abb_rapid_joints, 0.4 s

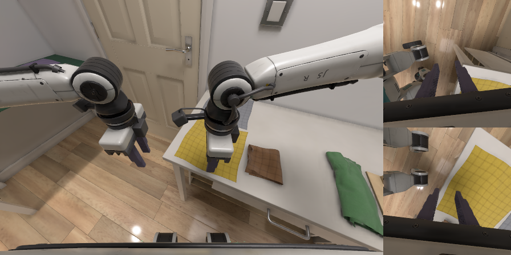R joints 112 24 -105 119 -75 75 4, 337 -58 892, 0 0 -100, 100 -6 0, 40. L joints 99 45 -93 125 97 -89 -14, 353 156 892, 0 -1 -100, 100 -6 0, 40. Torso joints 292. Base. Head 0 48. Camera 149 0 1260, 67 0 -74, 0 -100 0
T_ROB_R: MoveAbsJ [112.0,24.2,-105.2,119.4,-74.8,75.3,3.8], vmax, fine, tool0;
T_ROB_R: g_MoveTo 39.5;
T_ROB_L: MoveAbsJ [99.0,45.5,-92.9,125.2,97.2,-89.0,-14.0], vmax, fine, tool0;
T_ROB_L: g_MoveTo 39.8;
Set_torso [292.4];
Set_base [0.0,0.0,0.0];
Set_head [0.1,48.1];

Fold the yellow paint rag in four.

T_ROB_R: MoveAbsJ [112.0,24.0,-105.2,119.4,-74.8,75.4,4.0], vmax, fine, tool0;
T_ROB_L: MoveAbsJ [99.0,45.7,-92.8,125.5,97.1,-88.9,-13.9], vmax, fine, tool0;
Set_base [72.9,-7.9,-12.5];
